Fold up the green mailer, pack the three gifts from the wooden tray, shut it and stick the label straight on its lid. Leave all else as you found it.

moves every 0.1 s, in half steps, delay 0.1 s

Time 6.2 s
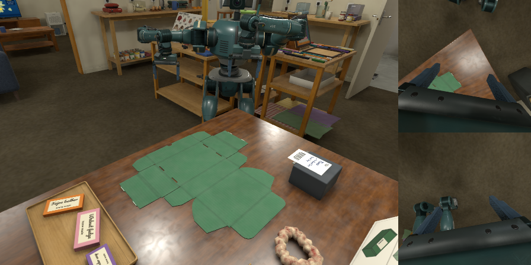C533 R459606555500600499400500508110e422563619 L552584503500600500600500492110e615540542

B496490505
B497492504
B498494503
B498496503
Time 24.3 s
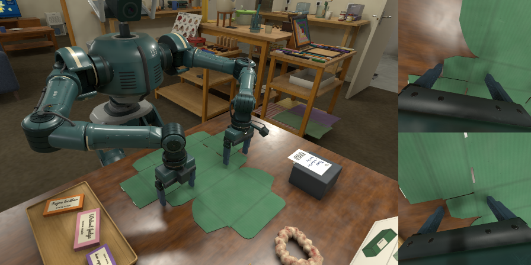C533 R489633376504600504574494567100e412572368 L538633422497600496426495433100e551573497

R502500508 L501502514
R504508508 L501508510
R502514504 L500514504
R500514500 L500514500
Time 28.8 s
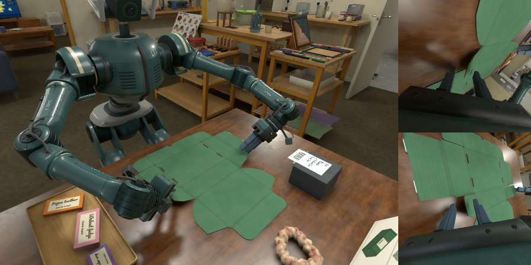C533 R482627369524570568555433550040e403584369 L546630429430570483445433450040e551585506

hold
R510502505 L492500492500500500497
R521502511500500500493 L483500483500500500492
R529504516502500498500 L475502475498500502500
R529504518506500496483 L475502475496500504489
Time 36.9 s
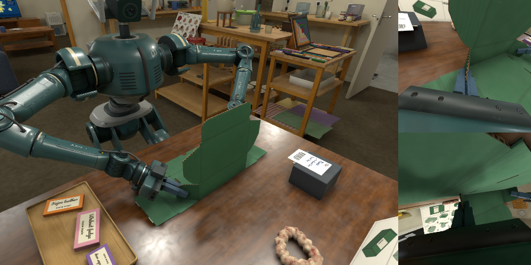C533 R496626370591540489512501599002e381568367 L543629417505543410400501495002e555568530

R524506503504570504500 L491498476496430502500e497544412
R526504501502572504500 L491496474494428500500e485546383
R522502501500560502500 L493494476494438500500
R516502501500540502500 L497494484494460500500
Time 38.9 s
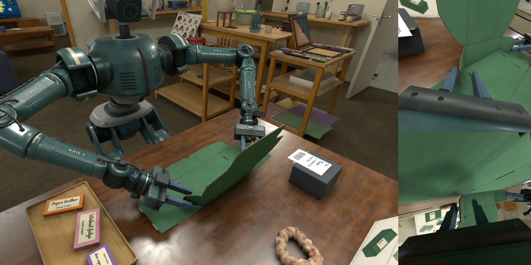C533 R499626365589546502501494600035e383567366 L548628413491546412400494507034e555568528

R480476493517500519504 L511476521519504515505
R469462482524496527500 L524460531527510521500e491390484
R462462472528490531507 L534460536533518522510e487408481
R472470458523470525500e526462507 L543470526529534518500e497468474
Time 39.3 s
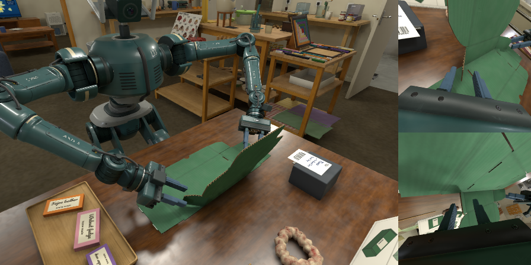C533 R494621362581557511500481598043e386552367 L551622418480556419402481511043e554554526

R483486451517448515507e536534490 L547488513521548513507e506528456
R483504455504434508500e545570485 L539504510510560503500e509556443
R480506473490430499508e549568489 L523508517501566490509e503546442
R468506508468430494500e518530497 L492506531492568466500
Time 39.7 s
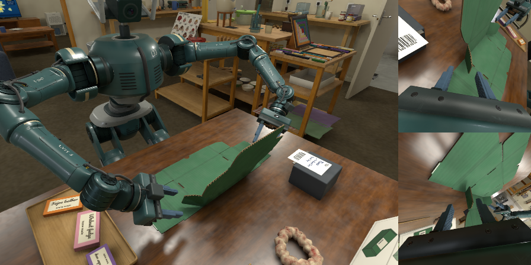C533 R491618353565563543467473590056e394553366 L560619422451563440413473542056e555555518

R460508542445430489509e484486501 L462506542485568443509
R454504565433428488500e456464504 L441504553480570431500e499470552
R452504571431424488509e450466507 L435504554482574429509e497472556
R458506572433420492500e466466508 L433506548486578433500
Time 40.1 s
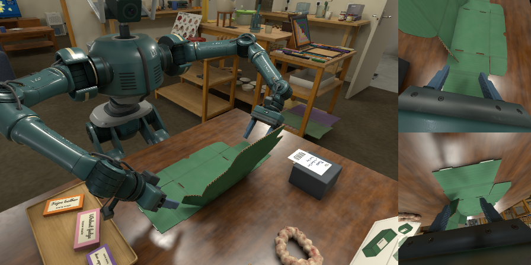C533 R482620362546578543424509564073e392554366 L551621431454578458443510582073e554553519

R466508572436418496509e486468507 L432510540490582436509e495478518
R478514569442414501500 L431516528497586440500e495480490
R492520567446412507509 L433520516501588444509e494474460
R498524566453410511500 L432524508507588450500e490468434
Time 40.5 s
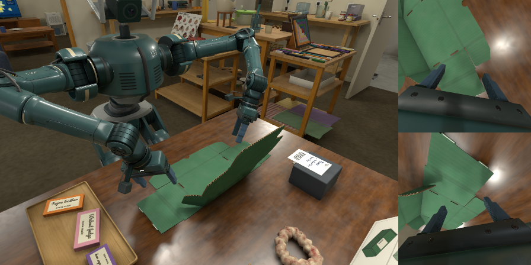C533 R476621376529592528404528508087e389547368 L539623438470592473501528596087e553548524

R500522564459410514505 L432526506511588453505e486468421
R501528554467424516500 L442530503512574463500e484476423
R502534540477444513500 L458536502511554475500
R503534524488470509500 L476536501507530488500
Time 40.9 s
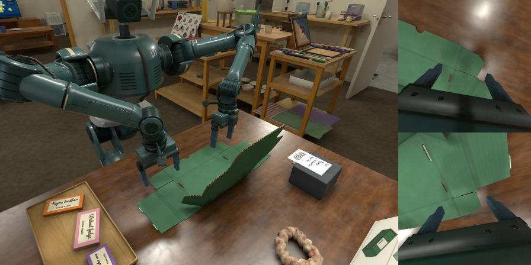C533 R476628390507600506421509439100e404541370 L525629440493600493567509573100e551542509

R502528508 L490530499
R500518502500500500500 L498516498
R500506500
L500500500500500500500
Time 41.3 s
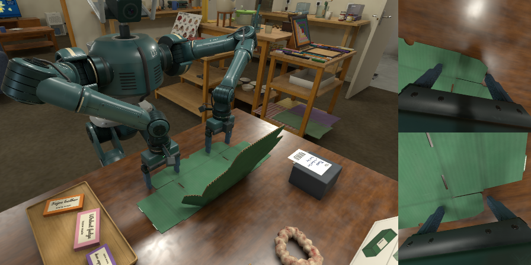C533 R476633392504600503426505433100e411542371 L523634439496600496574505567100e550543502

L500500500
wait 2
R500502500 L500504498
R502508500 L502510496
R502512500 L502512496
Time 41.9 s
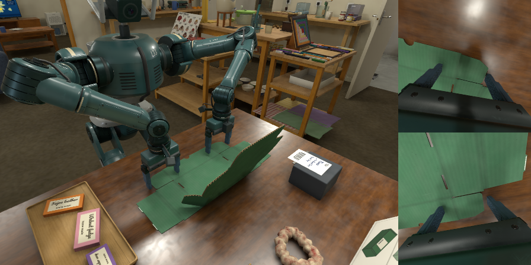C533 R476633392504600503426505433100e411542371 L523635439496600496574505567100e550543502

R502510502 L502510496
R502506504 L500504496
R504506506502498500500 L496502494
R506504508 L494502492
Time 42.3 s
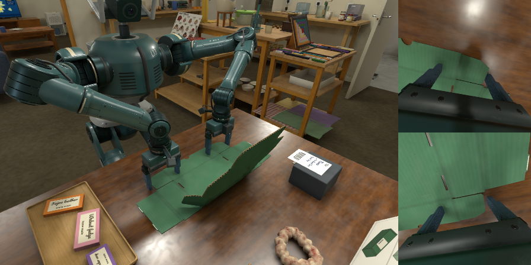C533 R476634392503600502426504433101e412543371 L523636439497600497574504567101e550544501

R511502509 L494502492
L494502492
R506500506
hold
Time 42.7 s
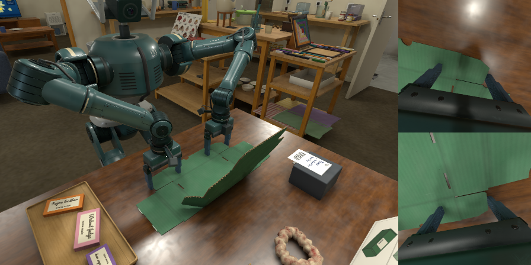C533 R477634393502600502426503432101e413543371 L522636438497600497574504568101e549544500

hold
L496498494
R506498506
R506494506 L496494494
R506490506504500496500 L494490496
R506484506504500494500 L494482494496500504500
R508478508506500492500 L492476494492500506500
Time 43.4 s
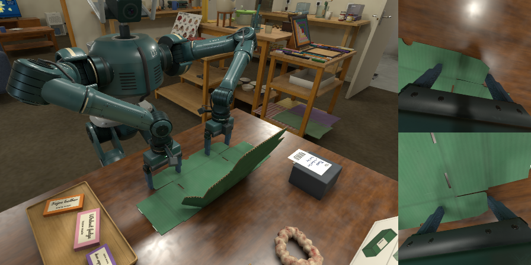C533 R477634393503600503426504432101e413543371 L522635438497600497574504568101e549544500

R511466509509500489500 L489466491489500511500
R515458513513500485500 L487458489487500515500
R519454517517500481500 L481452483483500519500
R523454521519500479500 L477454481481500521500
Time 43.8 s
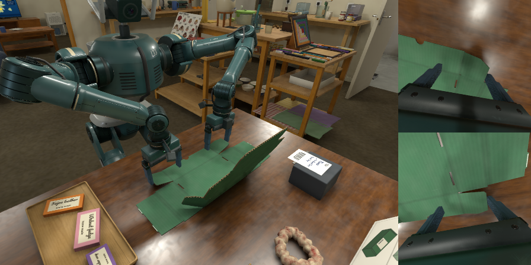C533 R478628393507600507426510433102e408541370 L521630438493600493573510567102e550543505

R525458523519500479500 L477458479481500521500
R519468519517500479492 L481468483481500519492
R504482506511502477500 L494480496479498513500
R488494493505506476479 L509494514476496507484e507512560
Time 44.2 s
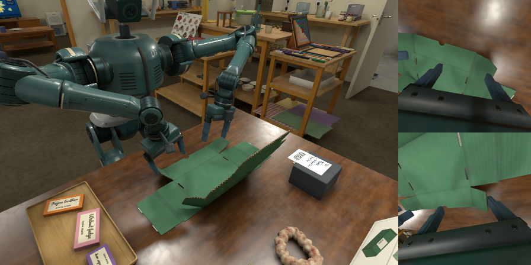C533 R482618398522596520430529435100e401543369 L517620434479596480570529565094e552544512

R473506481502508472500e416518497 L524506527472492506500
R465512474502512466479e398528502 L534512534466490504479
R462518472500514462500 L538516536462488504500
R464522472500516460478 L536520534462486504478
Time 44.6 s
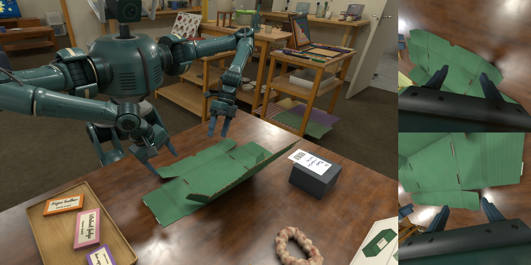C533 R477619394542588520434545440070e384547368 L521621438477589460566545561069e553549529

R468526474500516464500e399566520 L534528530464484504500
R473530475500516468486e415566525 L530532526466484504486e479556583
R479530481501514474500 L521530521474488503500e479548559
R487524489501510482500 L515524515482492503500
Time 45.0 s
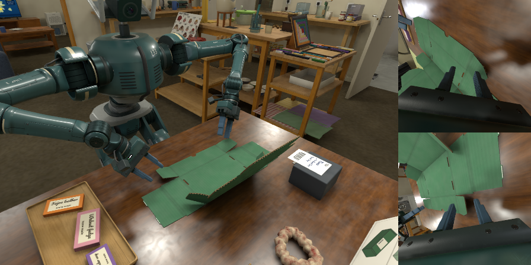C533 R470624388566574514442562447040e363560372 L527626444481574435558562553040e550560550

R494512494500504492500 L506512506
L502506502498498500500
R500500500500500500500
R500500500
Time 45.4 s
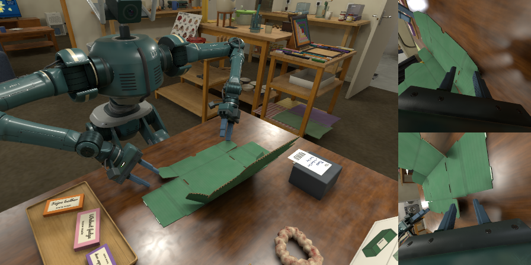C533 R469627386572568512445567450040e358564374 L529629446482568428555567550040e548564555

hold
hold
R507502510500504500500 L502496504
R513502519500508500497 L503490510
R524502533498510500500 L503488514
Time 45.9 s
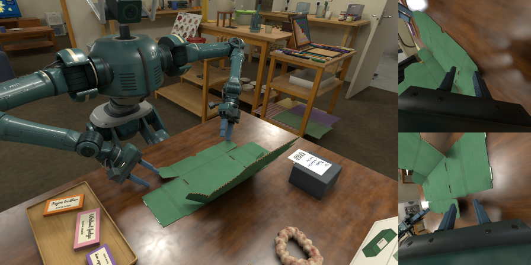C533 R469627387573568511445567451040e359564374 L529629447483568429555567550040e547564555

R530502538500510500500 L503488512
R532500534502508496495 L509488512498502502500
R529500524504504494485 L513488513496504506500
R523502517507500490500 L519484519492506508500
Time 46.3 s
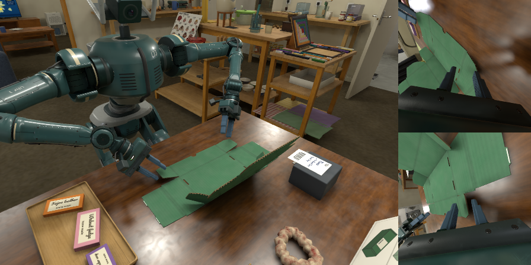C533 R475628394574567507442568454032e365567371 L530626449482567428555568549040e545564559

R517504513511500487493 L521480523491508513500
R510504507509500487500 L521480521491508511500
R506502506507500490500 L515482515492506508500
L508490508
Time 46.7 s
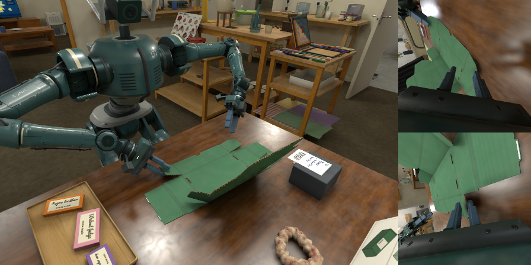C533 R479628398579561511448575459016e367571370 L534622453473561425552575542040e541566565

L502496502498502502500
R502500500 L500500500
R502500500500500500484 L500502500500500500500
hold
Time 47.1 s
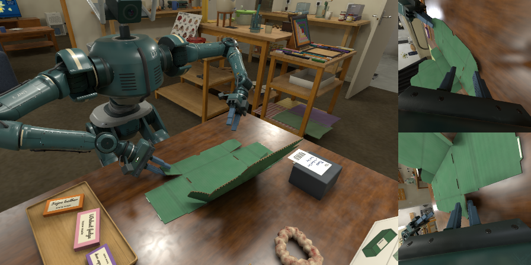C533 R479629398580559512450577460016e367572370 L535621454470558425551577540040e540566566

hold
hold
hold
hold
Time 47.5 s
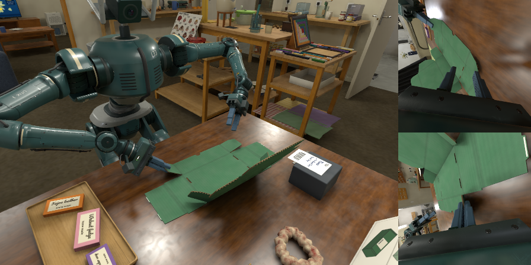C533 R480627398581557512451578461003e367572371 L535621455471559425551577540040e540566566

R498508494509500518500 L501492488514500507500
R502506494518498529500 L505488476529502514500
R502504492524498535500 L510488471533502518500
R501506490528502533500e547440489 L513490475529498522500e533474438
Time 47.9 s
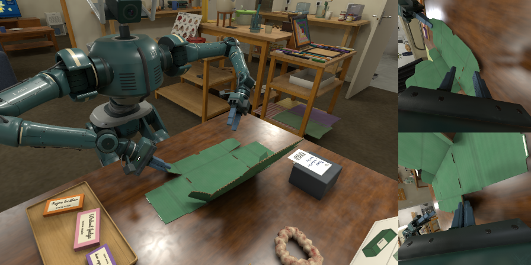C533 R480626398577562517446577465002e370566369 L536620452467564431547575547040e544565562

R501508490528504531500e536472492 L513492479527498523500
R501508490530504530500e522506493 L513492479529498524500
R499508488548508531500e514536495 L519498479532492540500
R499508486566514532500 L527504480537484558500
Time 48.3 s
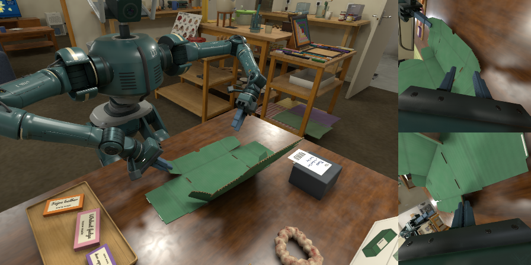C533 R481625396567569528435572478002e376560368 L538618448458571443536571561040e550560549

R501508486574520534500 L529514486538474570500
R505508486574524536500 L528516490538466572500
R507508484570524538500 L524518497540460570500
R507506484566522542500e524516499 L518516499542458566500e505518474
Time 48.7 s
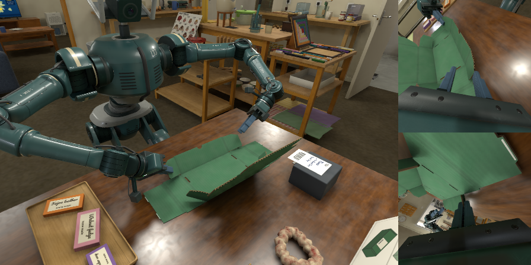C533 R482625393556559557420556522002e379570367 L544619445433558453491556583040e554562536

R507504486552518539500e538514496 L512514501537462552500e503510490
R505504490538512530500e534508496 L506510502528470537500e502506498
R502506494521506519500 L502506502515484521500
L502502500506494508500
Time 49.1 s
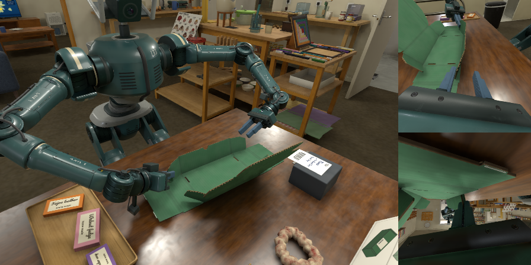C533 R483625390551547572414524546002e386574366 L547622445427544448454524586040e554565532

hold
hold
hold
L506504494500506498500
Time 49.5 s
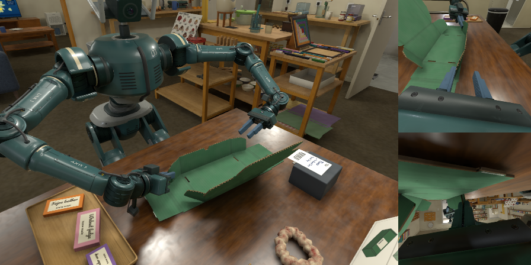C533 R484626390551545574414518548002e387574366 L547622445427542447449517584040e554565532

L509508483500512500500
L499516474500516500500
L484520469500514500489
L472522471
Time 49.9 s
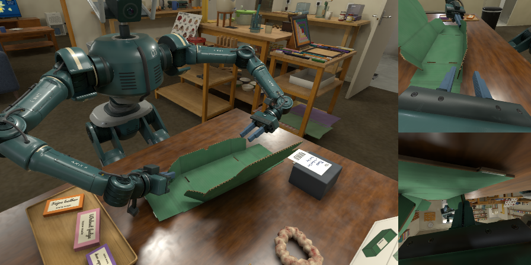C533 R484626390551545574414518548002e387574366 L548625441422542453456517588040e555567525

L465522476500502500483
L467520482
L477512487
L490506493
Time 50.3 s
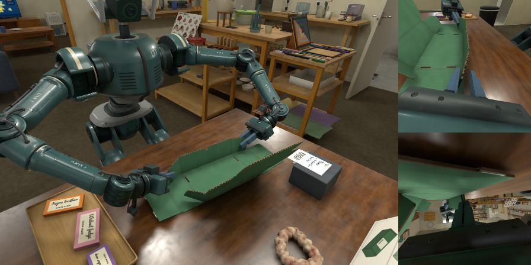C533 R484626390551545574414518548002e387574366 L541629436421542455458517589022e555570520

hold
hold
L500500502500500500478
hold
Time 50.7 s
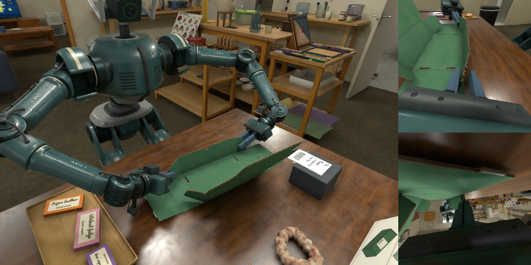C533 R484626390551545574414518548002e387574366 L540629436421542455458517589022e555570520

hold
hold
hold
hold
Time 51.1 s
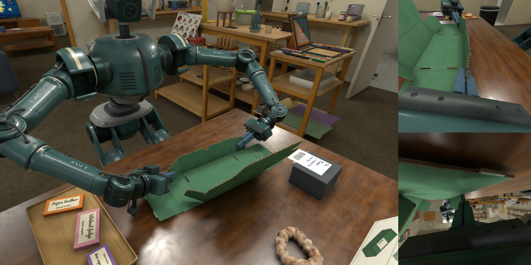C533 R484626390551544574414518548002e387575366 L540629436422542455458518589002e555570520

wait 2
R492504498504516508500 L494500500506496504500
R484504495513534513500 L486500499515488509500
R473504491523550523500 L474500499525474517500e503484516
R471504488530558534500 L470500498535460522500
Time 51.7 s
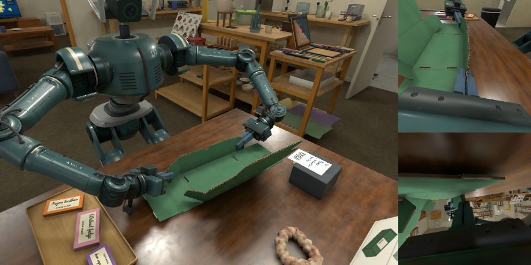C533 R482626389558541570420513558002e382575367 L539629436422541453454512588002e555570521

R477502485537554546500e454468509 L466500498546448528500
R483498483539546554500e478458503 L468498496554440529500e499478550
R491498482539540562500e502450496 L472500494562438529500e494474540
R497498484540536568500e524440491 L477498491566444528500e497470516
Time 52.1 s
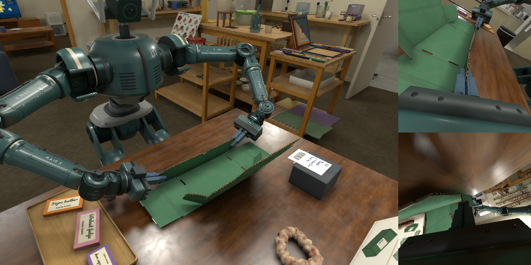C533 R477626386572542556450476583002e370571369 L532629435432543440428475564002e555565530

R503498488540532574500e549432487 L485496487572454528500e501464482
R510496491540528580500e569440486 L497498482576462530500e503466454
R514500491543522582500e587460485 L505502480576470532500e502480432
R518502491546514580500e603478486 L509506479574480534500e499496418
